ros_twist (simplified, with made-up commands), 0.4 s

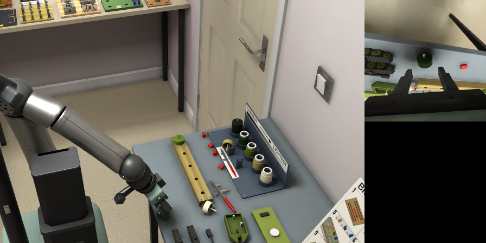R -79 -290 67, 12 -42 -90, 96 28 0, 55. Base. Camera -1084 -27 1241, 74 -24 -63, -30 -95 1

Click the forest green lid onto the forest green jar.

twist: {linear: {x: -0.003, y: 0.000, z: -0.040}, angular: {x: 0.00, y: 0.00, z: 0.00}}
gripper: {position: 0.055}
cmd_vel: {linear: {x: 0.000, y: 0.000}, angular: {z: 0.000}}
